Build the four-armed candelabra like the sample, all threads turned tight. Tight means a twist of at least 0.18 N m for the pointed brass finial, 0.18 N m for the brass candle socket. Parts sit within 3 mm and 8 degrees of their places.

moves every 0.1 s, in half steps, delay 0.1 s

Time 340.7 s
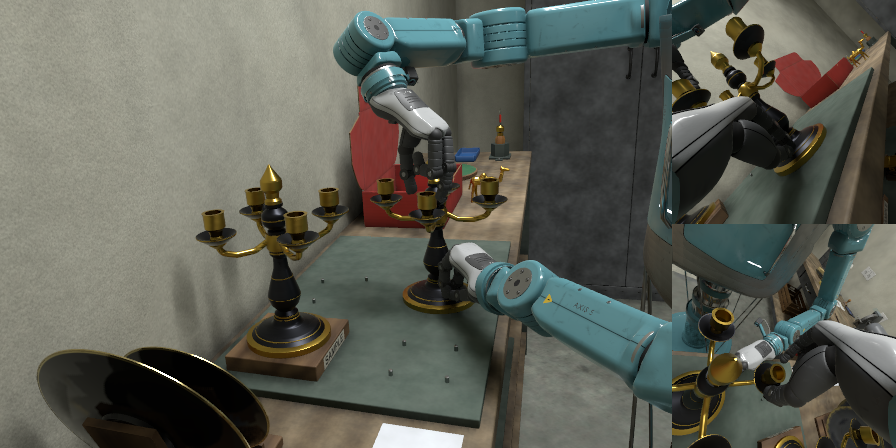C517 R525548442499600500556501417026t515518624i515576625m506543574e566503500 L537593446477576561526565429000t513455622i519449625m504449625e572560331

R464492568
R466492567i500496500
R471490558
R473490551
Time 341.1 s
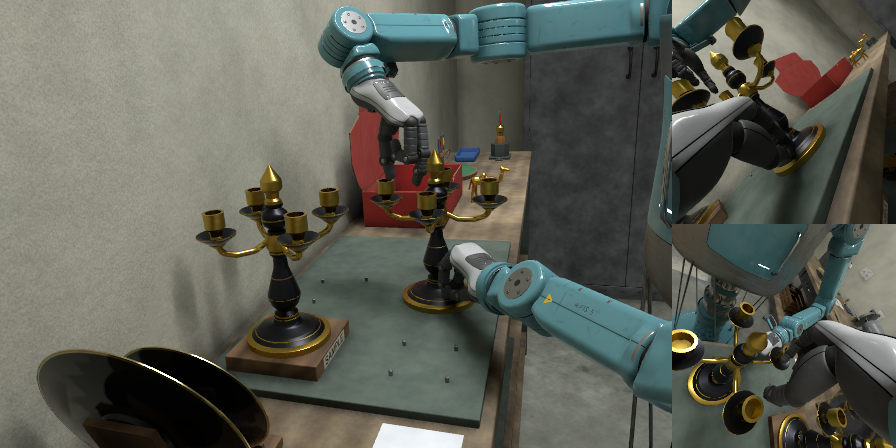C517 R519546455499600500556500417026t515518624i515575625m506543574e566501500 L537593446477576561526565429000t512454622i519449625m503449625e572560331

R476492544
R481492533
R485494527
R488500520
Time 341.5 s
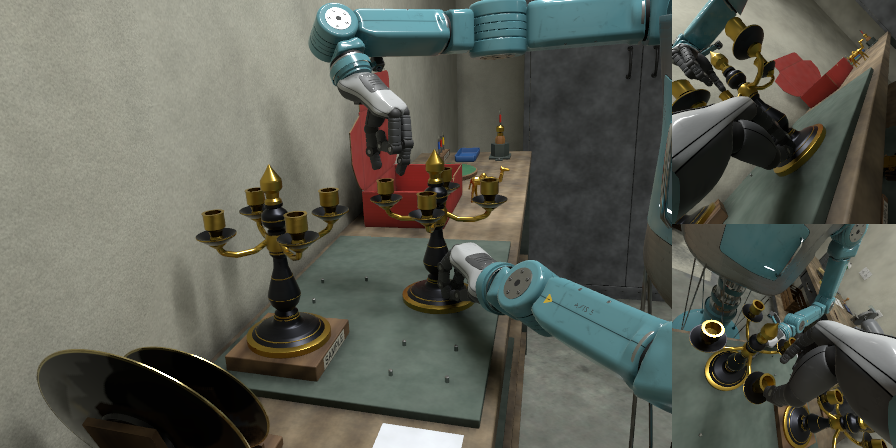C517 R515544462499600500556501417026t515518624i515575626m506543574e565500498 L537593446477576561526565429000t512454622i519449625m503449625e572560331

R494514511
R495528504
R496534501
R498530501
